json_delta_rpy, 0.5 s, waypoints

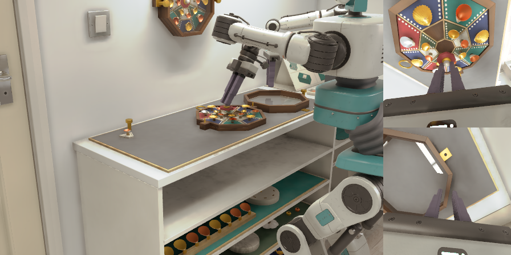R 569 -264 74, 0 0 -100, 75 -66 0, 27. L 480 146 87, 14 49 -86, -96 28 0, 15. Base. Camera -614 1419 550, 67 -67 -32, -71 -71 -1

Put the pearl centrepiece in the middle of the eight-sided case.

{"right": {"position": {"x": -0.1, "y": 0.6, "z": 0.4}}, "left": {"position": {"x": -6.9, "y": -16.0, "z": -15.3}, "rotation": {"roll": -0.4, "pitch": 0.0, "yaw": 1.8}, "grip": 0.07}}
